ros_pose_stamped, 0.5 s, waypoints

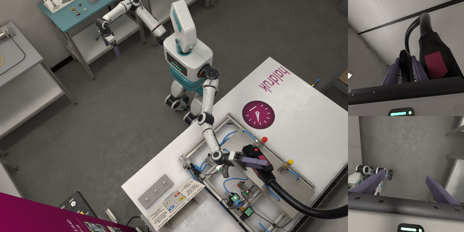R 380 -438 264, 0 0 -100, 0 -100 0, 128. L 349 865 525, -37 76 54, -25 48 -84, 36. Base. Camera 836 865 1740, -26 -36 -90, -74 67 -6
right_pose: {position: {x: 0.3801, y: -0.4382, z: 0.2639}, orientation: {x: 1.000, y: 0.000, z: 0.000, w: 0.002}}
right_gripper: {position: 0.1280}
left_pose: {position: {x: 0.3493, y: 0.8651, z: 0.5247}, orientation: {x: -0.467, y: -0.106, z: 0.203, w: 0.854}}
left_gripper: {position: 0.0360}
base: {forward: 0.0000, left: 0.0000, turn_left: 0.000}

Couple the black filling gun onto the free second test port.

right_pose: {position: {x: 0.3789, y: -0.4415, z: 0.2627}, orientation: {x: 1.000, y: 0.000, z: 0.000, w: 0.000}}
left_pose: {position: {x: 0.3449, y: 0.8596, z: 0.5356}, orientation: {x: -0.401, y: -0.085, z: 0.227, w: 0.883}}
left_gripper: {position: 0.0000}
base: {forward: -0.0001, left: 0.0001, turn_left: 0.000}
